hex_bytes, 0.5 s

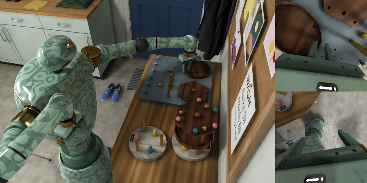R -291 771 503, 0 100 0, -41 0 -91, 110. L 270 955 1132, -1 100 0, -91 -1 -41, 24. Base. Camera 1016, -4 71 70, 100 5 0

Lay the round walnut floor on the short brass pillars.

8008008008008008000007EA8059148297F281FC73800800800
